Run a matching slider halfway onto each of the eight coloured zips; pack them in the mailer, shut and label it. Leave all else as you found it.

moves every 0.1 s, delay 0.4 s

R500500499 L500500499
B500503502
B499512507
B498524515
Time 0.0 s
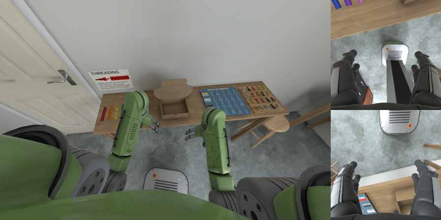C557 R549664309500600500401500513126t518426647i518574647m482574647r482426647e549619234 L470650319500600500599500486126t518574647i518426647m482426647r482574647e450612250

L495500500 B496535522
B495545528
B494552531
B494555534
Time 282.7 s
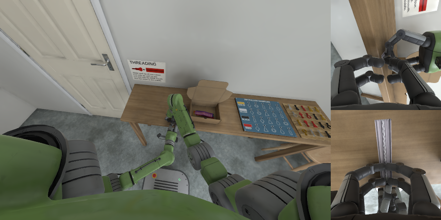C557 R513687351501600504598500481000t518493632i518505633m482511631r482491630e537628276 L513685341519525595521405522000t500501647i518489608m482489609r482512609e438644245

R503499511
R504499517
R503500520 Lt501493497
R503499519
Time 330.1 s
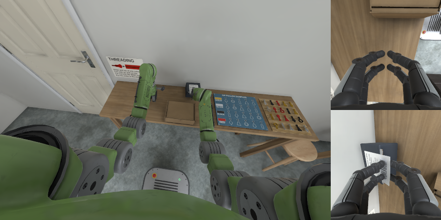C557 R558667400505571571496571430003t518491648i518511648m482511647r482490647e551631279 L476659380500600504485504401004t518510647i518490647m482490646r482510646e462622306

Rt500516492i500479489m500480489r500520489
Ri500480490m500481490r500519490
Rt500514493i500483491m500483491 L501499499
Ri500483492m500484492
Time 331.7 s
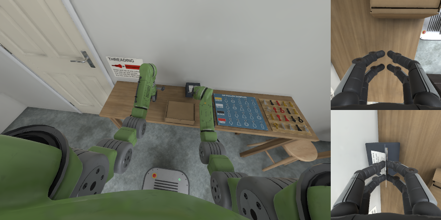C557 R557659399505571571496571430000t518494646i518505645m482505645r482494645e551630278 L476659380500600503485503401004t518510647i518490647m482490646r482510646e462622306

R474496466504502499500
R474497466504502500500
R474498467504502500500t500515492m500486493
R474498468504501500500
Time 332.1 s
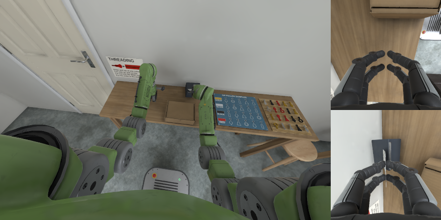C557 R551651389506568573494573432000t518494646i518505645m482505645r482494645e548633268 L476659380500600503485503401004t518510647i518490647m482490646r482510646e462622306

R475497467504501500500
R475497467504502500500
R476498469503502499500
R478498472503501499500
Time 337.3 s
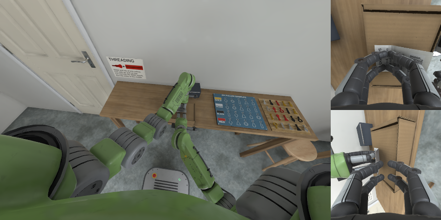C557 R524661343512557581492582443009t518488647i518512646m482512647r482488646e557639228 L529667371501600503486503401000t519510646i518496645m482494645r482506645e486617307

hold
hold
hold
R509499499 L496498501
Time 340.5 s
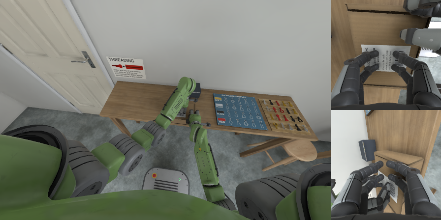C557 R546665351512557581492582444005t518488647i518509645m482512647r482487647e552640225 L528667364501600504488505401034t518523646i518474647m482473647r482523646e484623300

Lr500511501
Ri500513503 Lt500498500i500505499m500505499r500498500
Lt500488498i500516497m500515497r500485498
Ri500513503 Lt500482496i500524495m500523495r500477495
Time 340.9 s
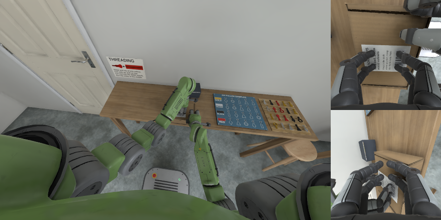C557 R546665351512557581492582444006t518488647i518510646m482512647r482487647e552640225 L528667364501600504488504401050t518532647i518466647m482466647r482531646e484623300

Lm500519495r500479495
Ri500514504 Lm500511497r500488497
Lt500500501i500500501m500500501r500501501
L499502500500500500500t500509503i500488504m500488504r500514504
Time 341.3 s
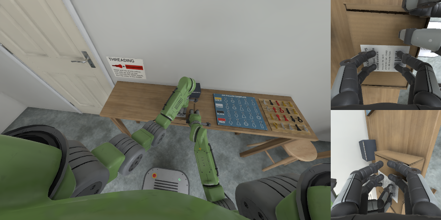C557 R546664351512557581492582444007t518488647i518511646m482512647r482487647e552640226 L528668363501600503488503401032t518525645i518478644m482477644r482522644e484623300

Ri500514503 Lt500515504i500481505m500481505r500521505
Lt500516503i500482503m500483503r500518503
Lt500514502i500484502m500486502r500515502
Lt500510502i500487502m500489502r500513502
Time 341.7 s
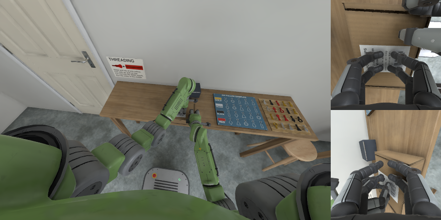C557 R546664351512557581492582444009t518488647i518512647m482512647r482487647e552640225 L528668363501600503488503401018t518518643i518484643m482484643r482515643e484623300

Lt500507501i500490501m500491501r500511502
Lt500508501i500489501m500490501r500512502
Ri500514502 Li500491500r500511501
Lt500508500i500491500m500491500r500514501
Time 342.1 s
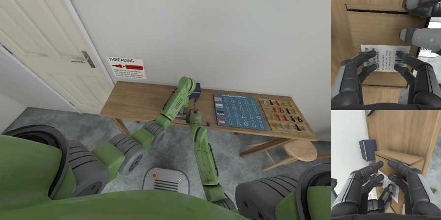C557 R546664351512557581492582444009t518488647i518512647m482512647r482487647e552640225 L528668363501600504488504401050t518534646i518468646m482468646r482531646e484623300

Li500493500m500492500r500514501
Ri500515503 Lt500507499i500493499m500491500r500516500
Lt500501500m500493500r500516500
Li500494500m500492500r500518500
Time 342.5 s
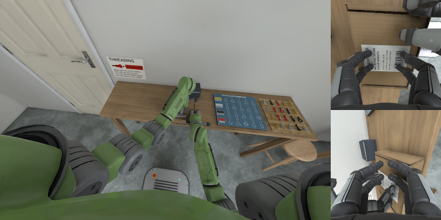C557 R546664351512557581492582444008t518488647i518512646m482512647r482487647e552640225 L528667363501600504488504401067t518541647i518458647m482461647r482536646e484623300

Li500501500
Lt500502500i500501501m500491500r500513500
Ri500516503
Lt500506500i500499501m500491500r500504500
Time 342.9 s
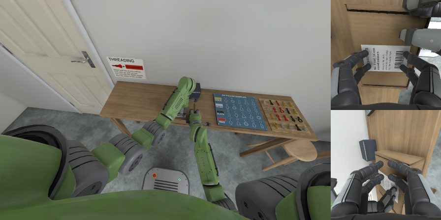C557 R546664351512557581492582444009t518488647i518512646m482512647r482487647e552640225 L528668363500600504488504401078t518545647i518451646m482453646r482549646e484623300

Lt500507499i500498500r500494500
Lt500510500i500495500m500499500r500494501
L498501498t500509499i500493500m500502500
L498497499t500505500i500492500m500502500
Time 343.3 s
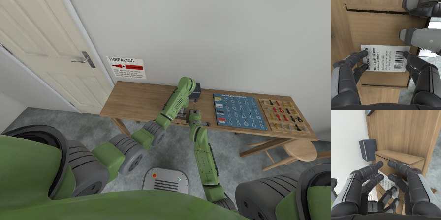C557 R546664351512557581492582444009t518488647i518512646m482512647r482487647e552640225 L528668363501600504488504401079t518547647i518452647m482445646r482559646e484623300

L499490501i500491500m500499500r500500501
L500486500t500500501i500497500m500499500r500502500
L500490499
Ri500516504 Li500502500
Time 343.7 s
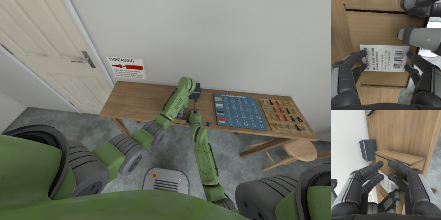C557 R546664351512557581492582444009t518488647i518513646m482512647r482487647e552640225 L527667363501600503488503401096t518557646i518445646m482445646r482554647e484623299

hold
hold
Ri500515503
L499500500
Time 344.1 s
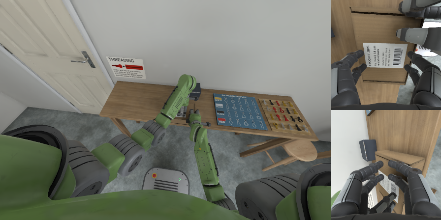C557 R546664351512557581492582444010t518488647i518514647m482512647r482487647e552640225 L528663363501600503488503401097t518556647i518443646m482444646r482556647e485622300

L499501501
Ri500514502
L499500500
hold
Ri500514503
R500504498 L499498500
R500494498 L496490500
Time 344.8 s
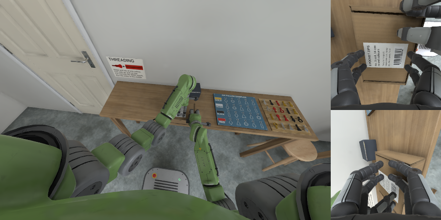C557 R546664351512557581492582444009t518488647i518513647m482512647r482487647e552640225 L527664363501600503488503401097t518556647i518444646m482444646r482556647e484622300

R500484498499501501500t500497500i500516502m500503500r500497500 L491483502
R503478498497501501500t500492500i500518500m500508500r500492500 L477484507500501500500
R507479499494500501500t500487500i500508498m500513500r500487500 L462489510
R512486500489500501500t500484500i500505498m500517500r500483500 L454491513500501500500
R515492500484500502500t500487500m500514500r500486500 L454492514
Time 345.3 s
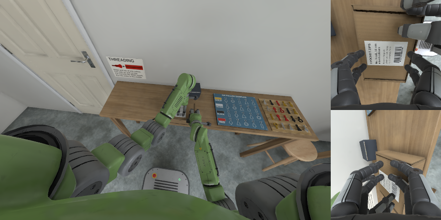C557 R547660350512558580491581442024t518486647i518526649m482514647r482486647e551639225 L524659364501600504488504401097t518556647i518444646m482444646r482556647e483621300

R517495500482500503500i500501499 L458493513500501501500
R519495501482500503500 L464494510500501501500
R520496500482500502500 L474495507
R519496499482500502500 L484496504
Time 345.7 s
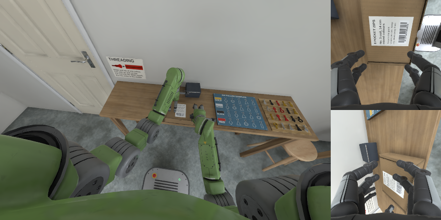C557 R552655350511570570490571430047t518470647i518533647m482529647r482471647e550638234 L508655369501600504487504401097t518556647i518444646m482444646r482556647e476622303

R516496499483500502500 L492498501
R514497500486501502500 L497499499
R510498500490501502500 L499499499500501500500
R505498499494500501500
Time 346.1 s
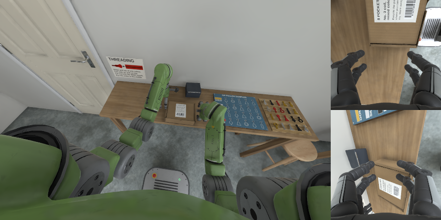C557 R560654350507587549487550414050t518467647i518533647m482533647r482467647e550633250 L496654373501600504486504401097t518556647i518444646m482444646r482556647e470621304

hold
R500499499
hold
hold
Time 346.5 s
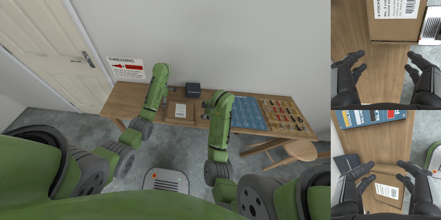C557 R565653349505594534486535407050t518467647i518533647m482533647r482467647e552628259 L495653373501600504485504401097t518556647i518444646m482444646r482556647e470620304

hold
hold
R500499498
L500499498
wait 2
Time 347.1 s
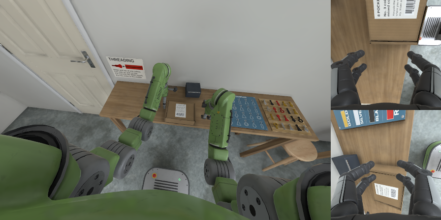C557 R565653350505594534486535407050t518467647i518533647m482533647r482467647e552628259 L495653373501600504485504401097t518556647i518444646m482444646r482556647e470620304

hold
hold
hold
hold
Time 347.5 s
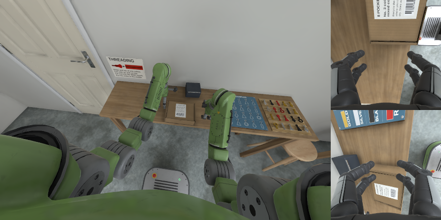C557 R565653349505594534486535407050t518467647i518533647m482533647r482467647e552628259 L495653373501600504485504401097t518556647i518444646m482444646r482556647e470620304

hold
hold
hold
hold
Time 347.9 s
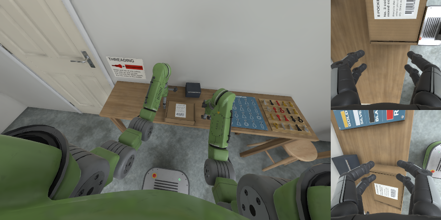C557 R565653349505594534486535407050t518467647i518533647m482533647r482467647e552628259 L495653373501600504485504401097t518556647i518444646m482444646r482556647e470620304

hold
hold
hold
hold
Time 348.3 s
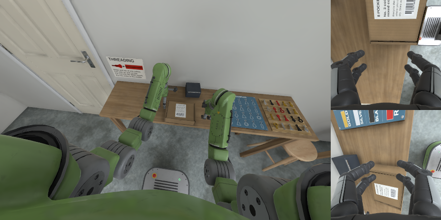C557 R565653349505594534486535407050t518467647i518533647m482533647r482467647e552628259 L495653373501600504485504401097t518556647i518444646m482444646r482556647e470620304

done
